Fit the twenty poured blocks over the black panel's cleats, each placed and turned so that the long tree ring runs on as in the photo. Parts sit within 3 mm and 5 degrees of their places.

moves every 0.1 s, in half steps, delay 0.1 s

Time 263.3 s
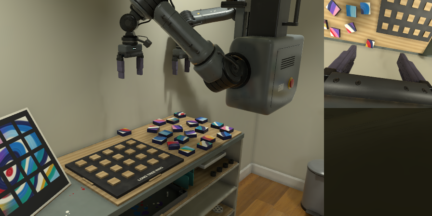C518 R526583658500600500565500576094e600501655 L468569564500600500435500424094e492494493

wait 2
R500496500
R500492500e500492500 Le497496499
R500488500e500486500 L500502500e495492499
R500486500e500484500 Le492490498
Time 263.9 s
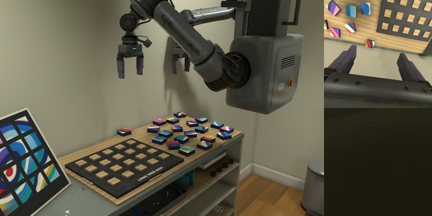C518 R526582658500600500565500576094e600500655 L468568564500600500435500424094e491493493

R500482500e500482500 Le492490498
R500478500e500480500 Le492488498
R500476500e500476500 Le490486499
R500474500e500472500 Le490484499
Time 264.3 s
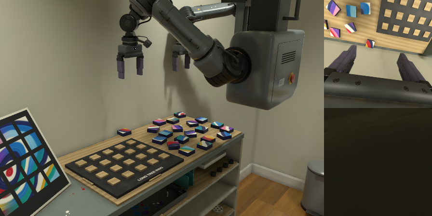C518 R526578658500600500565500576094e600496655 L468569564500600500435500424094e490491493

R500470500e500470500 Le488482500
R500466500e498468501 Le488482500
R500464500e500464500 Le487480501
R500464500e500462500 Le487478501
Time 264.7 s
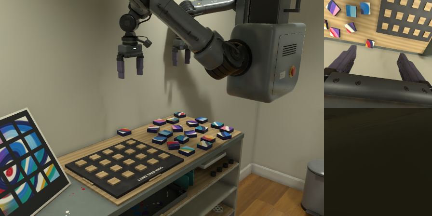C518 R526571658500600500565500576094e600489655 L468569564500600500435500424094e487487493

R500462500e500462500 Le487476501
R500460500e500460500 Le488476502
R500458500e500460500 Le488478502
R500456500e499460498 Le488478502
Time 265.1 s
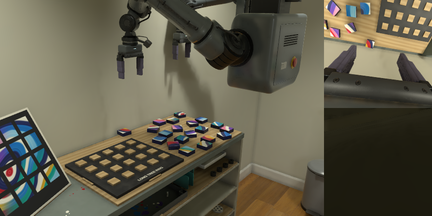C518 R526562658500600500565500576094e600481655 L468569564500600500435500424094e485482493

R500456500e499458498 Le488478502
R500456500e499458498 Le487478505
R500456500e499458498 Le487478505
R500456500e500458500 Le490476506
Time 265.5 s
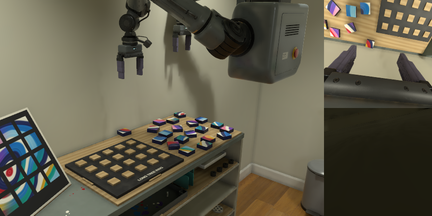C518 R526552658500600500565500576094e600471654 L468569564500600500435500424094e482477494

R500460500e500460500 Le490476506
R500462500e500462500 Le490478506
R500464500e500462500 Le490478506
R500462500e500460500 Le489478509
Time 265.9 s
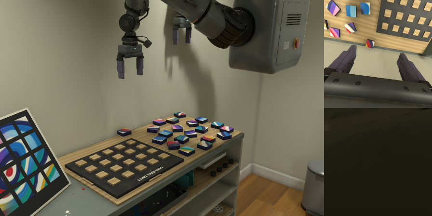C518 R526543658500600500565500576094e600462654 L468569564500600500435500424094e479472496

R500460500e500460500 Le489478509
R500460500e500462500 Le489478509
R500464500e499462503 Le491478508
R500466500e499462503 Le490478510
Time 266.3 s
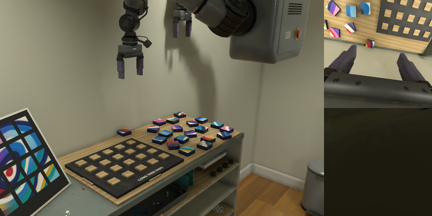C518 R526534658500600500565500576094e600454654 L468569564500600500435500424094e477467498

R500468500e499462503 Le490476510
R500472500e499466503 Le492480509
R500474500e500474500 Le494486506
R500476500e500478500 L500498500e496488505
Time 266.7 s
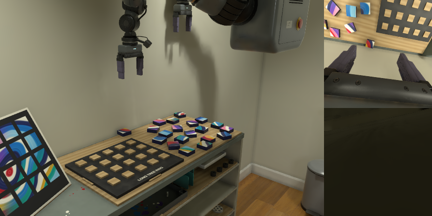C518 R526527658500600500565500576094e600445655 L468569564500600500435500424094e475462500

R500478500e500480500 Le496488505
R500482500e500482500
R500488500e500488500
R500490500e500490500
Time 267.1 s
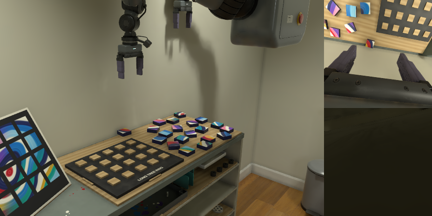C518 R526523658500600500565500576094e600441655 L468569564500600500435500424094e474460501

hold
R500496500
hold
hold
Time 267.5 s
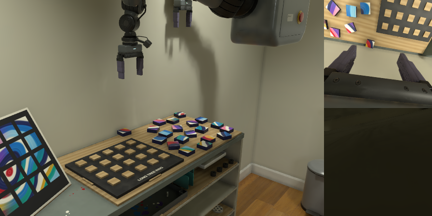C518 R526522658500600500565500576094e600440655 L468569564500600500435500424094e474459502

hold
R514500488 L511498491e497510486
R531500473 L522498483e492522470
R551500457 L534500471e490532455
R565500445 L544502464e491538448
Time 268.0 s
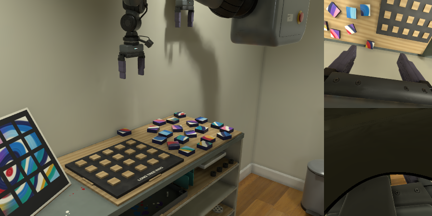C518 R529522655500600500565500576094e603439656 L471568562500600500435500424094e473461498

R571500439 L548502459e494540448
R569498443 L546500460e497538454
R553500456 L533498470e500524468
R536500470 L521500481
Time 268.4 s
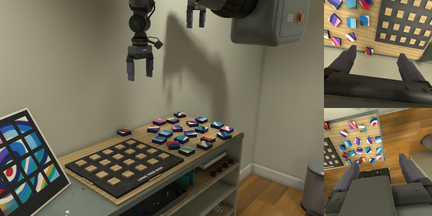C518 R544522643500600500565500576094e616438660 L480569554500600500435500424094e471470487

R517500486 L511500491
R504500495
hold
hold
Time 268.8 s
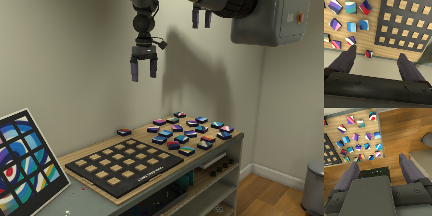C518 R549522639500600500565500576094e619438661 L483569551500600500435500424094e472471484

B501499500
B507494500
B518484500
B529474500
B533470500
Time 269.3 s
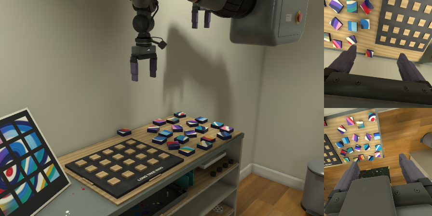C518 R548522643500600500565500576094e618438665 L483569555500600500435500424094e471471489

B531472500
B522480500
B509492500
hold
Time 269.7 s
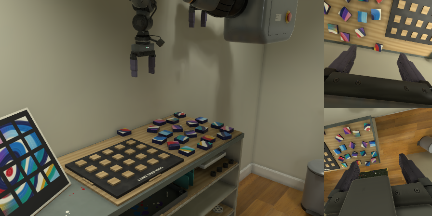C518 R546522661500600500565500576094e616438683 L480568574500600500435500424094e469471507

hold
hold
hold
hold
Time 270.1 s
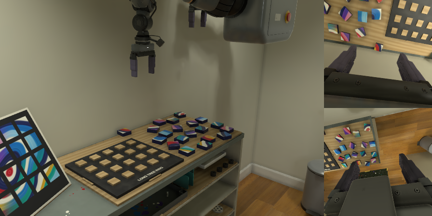C518 R546522660500600500565500576094e616438683 L481569573500600500435500424094e469471507

E508508
E528501
E549492
E556486
E542487
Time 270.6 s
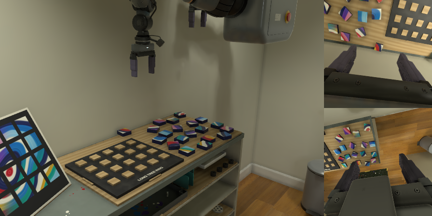C518 R546522660500600500565500576094e616438683 L481569573500600500435500424094e469471507

hold
hold
hold
hold
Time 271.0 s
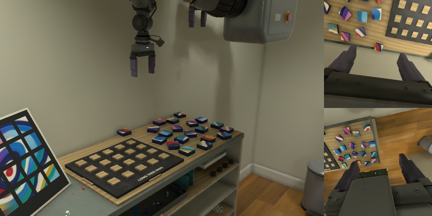C518 R546522661500600500565500576094e616438683 L481569573500600500435500424094e469471507

hold
hold
L513510509500512500470
L526524520500526500500
L542538532500542500500
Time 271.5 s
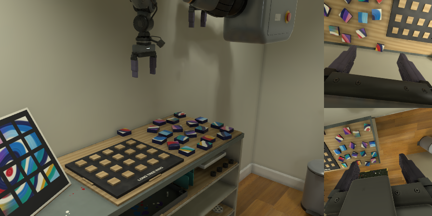C518 R546522660500600500565500576094e616438683 L482570574500600500430500429094e468471508

L553548541500556500500
L564556551500566500500e488538589
L570564555502570499500e492544596
L573568554502572499500
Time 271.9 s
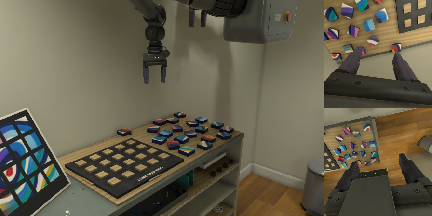C518 R546522661500600500565500576094e616438682 L495582584500600499406500466065e466476524

L572570555500574500500
L574574556500576500500
L574576556502574499500e531550610
L573580554502574499500e541548607
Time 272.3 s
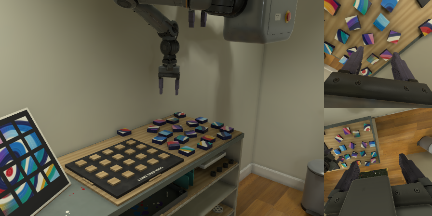C518 R546522661500600500565500576094e616438683 L509596595500600499401500516064e468486549

L572582555500574500500e550552602
L572582555500574500500e561556597
L570584555502574499500e566560585
L566580550502568499500e561574562
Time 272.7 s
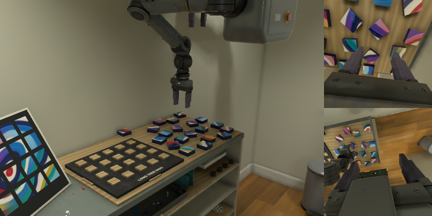C518 R546522661500600500565500576094e616438682 L527617609500600500431500572064e480498572

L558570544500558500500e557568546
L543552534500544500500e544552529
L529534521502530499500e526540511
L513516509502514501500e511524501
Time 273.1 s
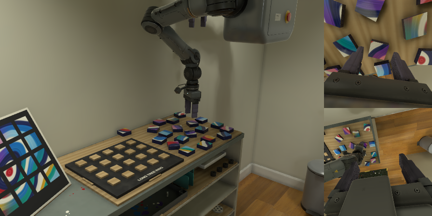C518 R546522661500600500565500576094e616438683 L539630618500600499465501594064e492512584

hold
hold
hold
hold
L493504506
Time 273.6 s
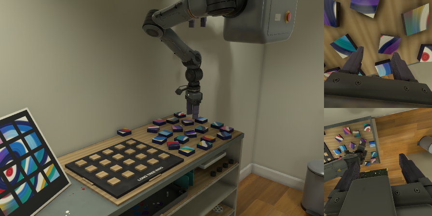C518 R546522661500600500565500576094e616438683 L540632618500600500468500595064e494515584

L489510511500498500500
L482516518500496500500
L479518521500496500500
L482516518500496500500
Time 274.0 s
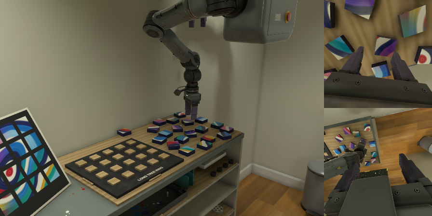C518 R546522661500600500565500576094e616438683 L538633620500600500467500594064e494516584

L489514511
L495522505e505522495
L499532502e507536490
L500528500e506530490
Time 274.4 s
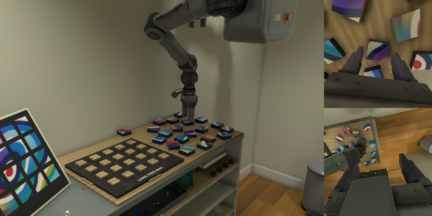C518 R546522661500600500565500576094e616438683 L535637623500600500465500594064e495520584

L500516500
L498506501
hold
hold
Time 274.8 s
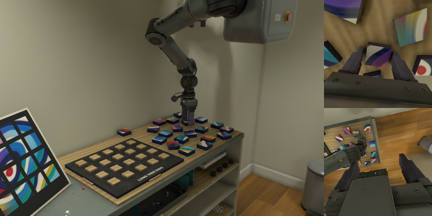C518 R546522661500600500565500576094e616438683 L534642623500600500465500594064e496524582

L500500500500500500476
hold
hold
hold
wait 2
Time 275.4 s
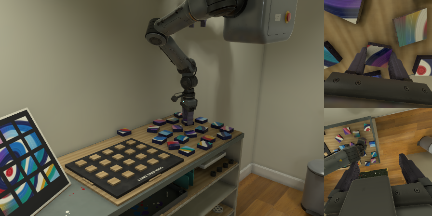C518 R546522661500600500565500576094e616438683 L534642623500600500465500594049e496524582

hold
hold
L500476500
L499454498
L485460483500504500500
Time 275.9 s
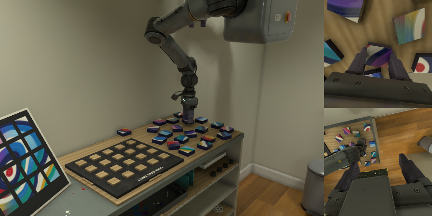C518 R546522661500600500565500576094e616438683 L535638624500600501465499594049e495523582

L473476464499508498500
L457480442499512498500
L443478425500518500500
L433478409498522501500e432476413
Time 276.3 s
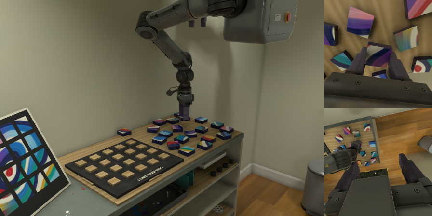C518 R546522661500600500565500576094e616438683 L527632614500600501472499596049e487517576

L426482400498524501500e431490387
L425486396500524500500e439494372
L425488395500524500500e450488369
L423490397500524500500e465492362
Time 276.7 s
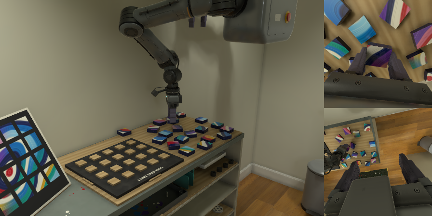C518 R546522661500600500565500576094e616438683 L513629595500600500488500599049e472513552

L423494397500524500500e476490357
L423496397500524500500e491490357
L423496397500526500500e503484364
L423498397500526500500e515484369
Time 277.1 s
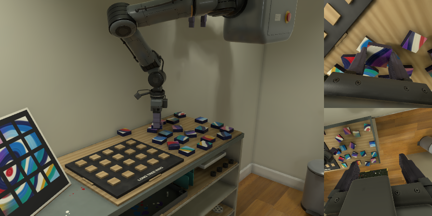C518 R546522661500600500565500576094e616438683 L496627572500600500506500600049e466510521

L423500397500524500500
L423502397500524500500
L424502399501524502500e535484403
L423504397499524502500
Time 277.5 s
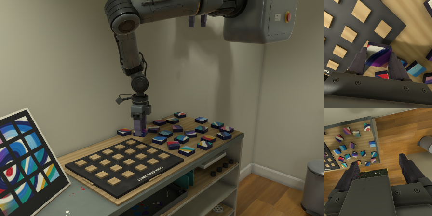C518 R546522661500600500565500576094e616438683 L477627546500600500527500596049e471506495

L425506395500526500500
L422504399500526500500
L423506397500524500500
L424508399500524500500
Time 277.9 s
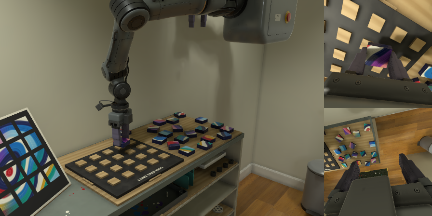C518 R546522660500600500565500576094e616439683 L462628526500600500543500590049e478502479

L426508398501524502500
L430506406499524502500
L439506415498520501500
L454504440500514500500
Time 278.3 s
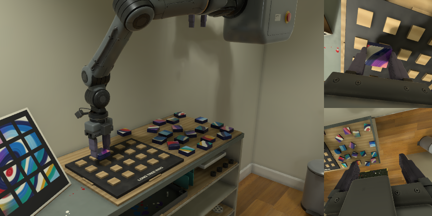C518 R546522660500600500565500576094e616439683 L444630501500600500560500580049e482501473

L470502461500510500500
L486502481
hold
L500500500
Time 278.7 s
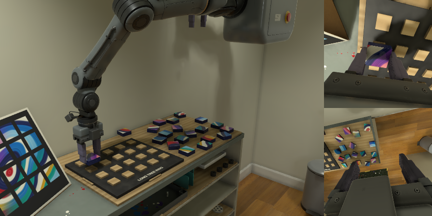C518 R546522661500600500565500576094e616438683 L438630494500600500565500576049e482502474

hold
L500504500
L501520502
L499536502
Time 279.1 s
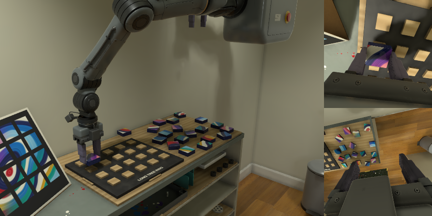C518 R546522661500600500565500576094e616438683 L438630494500600500565500576049e481502474

L501536502
L500526500
L500518500
L501512502
